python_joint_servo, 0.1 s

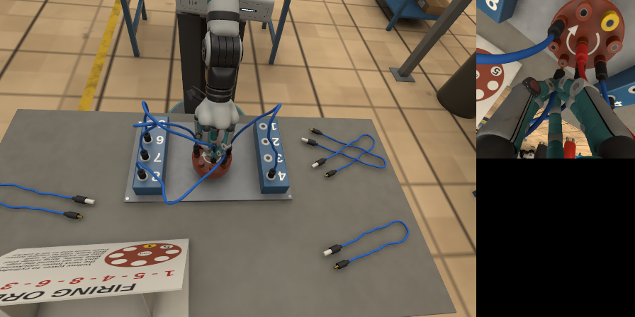R joints -6 35 106 -8 19 -67, 668 59 966, 35 0 -94, 16 99 5, 4, tips 0 -10 147, 8 -3 147, 5 7 147, -7 9 148, -11 -4 148. Torso joints 755. Base. Camera 1055 63 1537, -54 9 -84, -2 99 12
arm.servo_j([-0.113, 0.607, 1.844, -0.134, 0.332, -1.173])
arm.gripper.move(0.004)
arm.move_thumb(0.000, -0.010, 0.147)
arm.move_index(0.008, -0.003, 0.147)
arm.move_middle(0.005, 0.007, 0.147)
arm.move_ring(-0.007, 0.009, 0.148)
arm.move_little(-0.011, -0.004, 0.148)
torso.move(0.755)
base.move(0.000, 0.000, 0.000)

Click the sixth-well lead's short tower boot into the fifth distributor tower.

arm.servo_j([-0.114, 0.608, 1.846, -0.144, 0.330, -1.164])
arm.gripper.move(0.000)
arm.move_thumb(0.000, -0.001, 0.143)
arm.move_index(0.001, 0.000, 0.142)
arm.move_middle(-0.001, -0.001, 0.141)
arm.move_ring(0.001, -0.001, 0.142)
arm.move_little(-0.001, 0.000, 0.142)
